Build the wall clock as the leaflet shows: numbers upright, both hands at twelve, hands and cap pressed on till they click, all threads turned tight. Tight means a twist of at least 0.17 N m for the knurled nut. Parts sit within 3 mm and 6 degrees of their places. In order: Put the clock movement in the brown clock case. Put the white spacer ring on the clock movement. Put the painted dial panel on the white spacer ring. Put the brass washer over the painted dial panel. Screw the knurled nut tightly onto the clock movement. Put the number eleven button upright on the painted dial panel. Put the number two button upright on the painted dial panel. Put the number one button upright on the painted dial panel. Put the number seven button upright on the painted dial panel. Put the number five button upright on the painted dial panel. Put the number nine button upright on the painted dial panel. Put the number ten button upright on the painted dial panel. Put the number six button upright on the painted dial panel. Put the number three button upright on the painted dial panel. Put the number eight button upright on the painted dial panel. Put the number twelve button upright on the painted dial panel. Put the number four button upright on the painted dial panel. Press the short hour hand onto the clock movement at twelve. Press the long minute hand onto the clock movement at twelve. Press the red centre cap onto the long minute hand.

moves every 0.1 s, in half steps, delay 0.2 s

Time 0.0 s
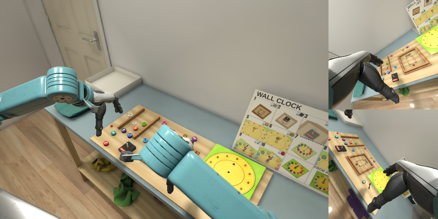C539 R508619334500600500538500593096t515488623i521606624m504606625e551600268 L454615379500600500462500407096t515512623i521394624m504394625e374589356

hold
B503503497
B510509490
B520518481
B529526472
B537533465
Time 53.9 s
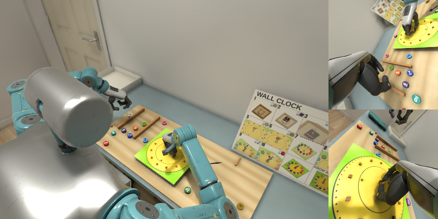C539 R501691409500600500457500590007t517531607i518561608m507544568e538667325 L443664454500600500404500474007t518469607i518437608m506456574e349623436

hold
hold
Ri501498499
Rt500501500i500499500
Rt500499500i500501500
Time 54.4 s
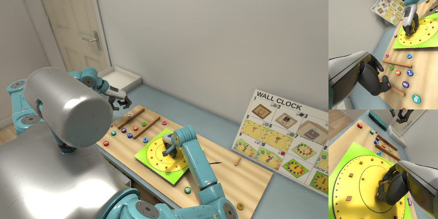C539 R501692409500600500457500590007t517531607i518561608m507544568e537667325 L443664454500600500404500474007t518469607i518437608m506456574e349623436

Rt500498500i500502500
Rt500497500i500503500
Rt500497500i500503500
Rt499493500i498508500m500500501
Rt499491501i498511500m500500504
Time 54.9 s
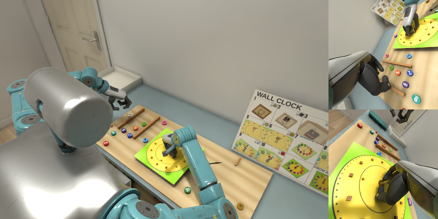C539 R501692409500600500457500590009t517529607i518563608m507544568e537667325 L443664454500600500404500474007t518469607i518437608m506456574e349623436

Rt499490501i498511500m500500505
Rt500494500i499508500
Rt500496499m500500503
Rt500501499i500499500
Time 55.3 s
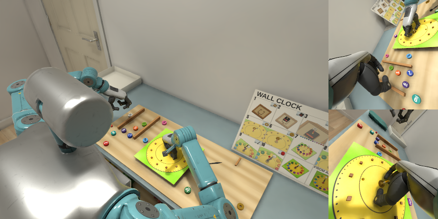C539 R501692409500600500457500590023t516520607i517573607m507544571e537667325 L443663454500600500404500474007t518469607i518437608m506456574e349623436

Rt500505499i501495499m500500499
R500500500t500506499m500500497
hold
R500496500m500500497
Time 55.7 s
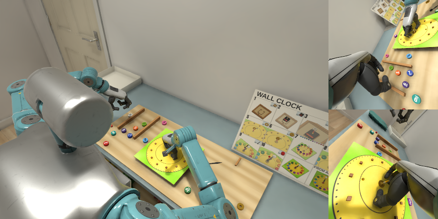C539 R501692409500600500457500590023t516520606i517573607m507544573e537667325 L443664454500600500404500474007t518469607i518437608m506456574e349623436

R500492500i500499500m500500497
R500486500t500497501i500500501m499500503
R503478498t500498501i499501501
R508466494m500500504
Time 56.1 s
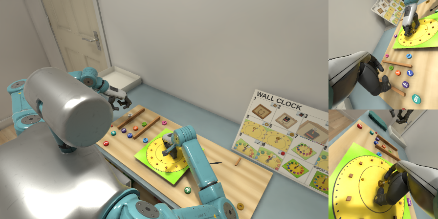C539 R501691409500600500457500590019t516524606i517571606m507544569e538667325 L443664454500600500404500474007t518469607i518437608m506456574e349623436

R516456485
R533450467
R552454450
R573466434 L500500500
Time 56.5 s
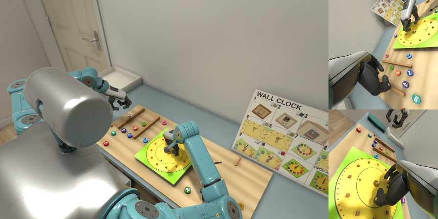C539 R504683407500600500457500590021t516522606i517572607m506544574e540664325 L443664454500600500404500474007t518469607i518437608m506456574e349623436

R584478420
R590490413
R591502412
R592510413
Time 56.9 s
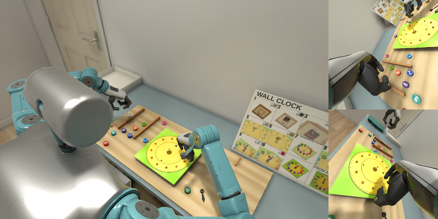C539 R519677392500600501457499590021t516522606i517572607m506544574e548660311 L443664454500600500404500474007t518469607i518437608m506456574e349623436

R592514413
R591518415
R591522415
R591524415
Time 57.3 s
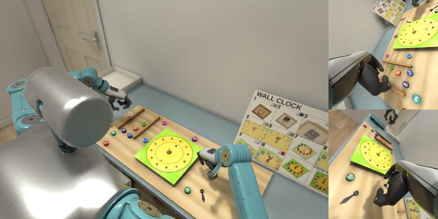C539 R539679373500600501457499590021t516522606i517572607m506544574e552655288 L443664454500600500404500474007t518469607i518437608m506456574e349623436

R586524418
R573524428e493458445
R557520443e493468462
R539514462e497480480
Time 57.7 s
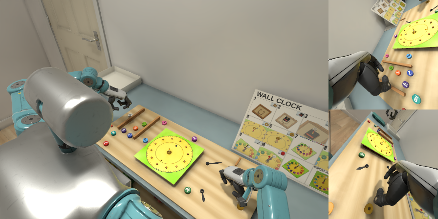C539 R558684355500600501457499590021t516522606i517572607m506544574e550646269 L443664454500600500404500474007t518469607i518437608m506456574e349623436

R524508479e499488488
R511504491
hold
hold
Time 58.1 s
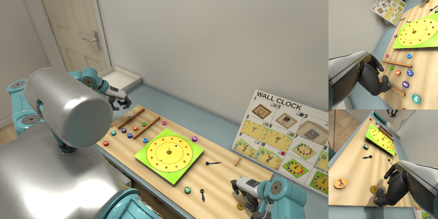C539 R565686348500600500457500590021t516522606i517572607m506544574e550641263 L443664454500600500404500474007t518469607i518437608m506456574e349623436

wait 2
Li500500501
Lt500503505i499495507
Lt500515515i497482516
Lt500531517i497467515
Lt498536511i499468508
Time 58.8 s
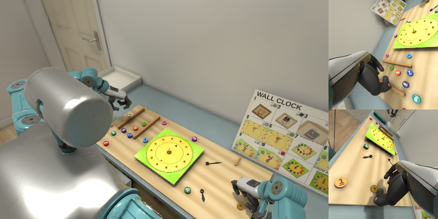C539 R565686348500600500457500590021t516522606i517572607m506544574e550641263 L443664454500600500404500474011t518471610i517433613m506456574e349623436

Lt499528502
Lt498514498i501490498
Lt499506499
hold
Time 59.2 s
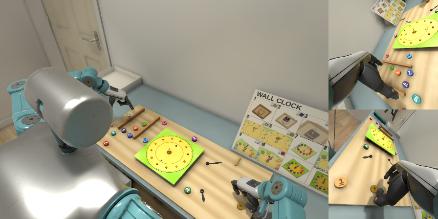C539 R565686348500600500457500590021t516522606i517572607m506544574e550641263 L443664454500600500404500474067t517509624i515398625m506456574e349623436

hold
hold
R503514500 Lt500497501i500504501
R503530500 Lt500492501i500510501
R503542500 Lt500486501i500512500
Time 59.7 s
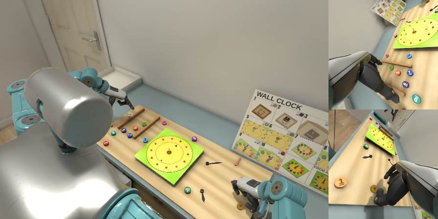C539 R565687348500600500457500590021t516522606i517572607m506544574e550641263 L443664454500600500404500474071t516512623i515396624m506456574e349623436

R503546500 Lt500488500i500509499
R501542502 Lt499489500i500509500
R500532500 Lt499488500i500512500
R500522500 Lt500486500i500513500
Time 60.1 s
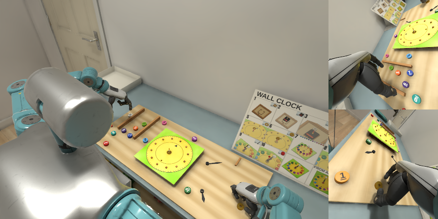C539 R566695348500600500457500590021t516522606i517572607m506544574e549644264 L443664454500600500404500474050t516498624i515410625m506456574e349623436

R500512500 Lt500488500i500511500
R500506500 Lt500490500i500505500
Lt500497500i500505500
Ri500500501 Lt500497499i500506499
